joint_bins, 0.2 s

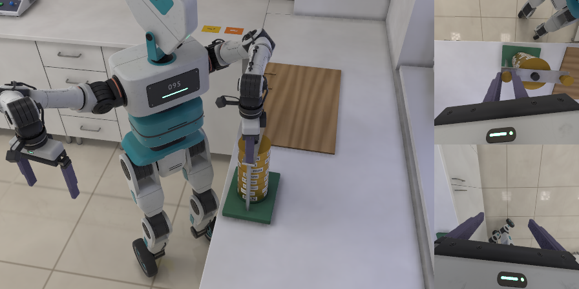R joints 158 60 -135 71 -67 115 -124, 398 -501 353, 0 0 -100, -79 -62 0, 128. L joints 126 3 -115 51 131 -97 99, 536 51 292, 0 0 -100, -84 55 0, 27. Torso joints 392. Base. Camera 1349 -536 1265, -63 37 -68, 52 85 -3

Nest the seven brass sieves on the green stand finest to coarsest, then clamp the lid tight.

128 128 128 128 128 128 128 255 123 130 140 129 116 124 41 26 128 128 128 128
